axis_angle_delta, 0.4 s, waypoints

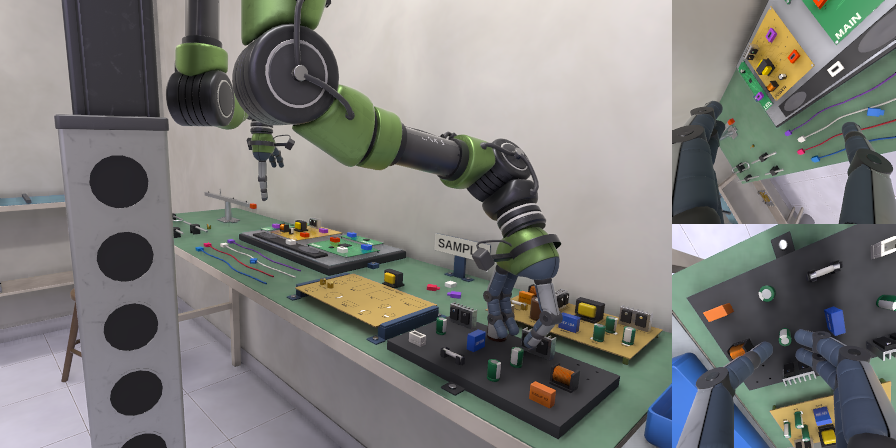R 373 -314 71, 0 0 -100, 7 100 0, 24, tips 0 -21 146, 12 20 147, -12 20 147. L 295 491 222, 33 43 -84, -52 -66 -55, 126, tips 0 75 145, 12 -74 147, -12 -74 147. Base. Camera -141 -709 342, 47 86 -19, 88 -47 1

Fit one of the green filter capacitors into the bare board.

right position: 0.1 -0.2 -2.6; rotation: 0.24 -0.65 -0.72 0.7; gripper: 2.4; thumb: 0.0 0.0 0.0; index: 0.0 0.0 0.0; middle: 0.0 0.0 0.0
left position: 0.0 0.0 0.0
base: 0.0 0.0 0.0
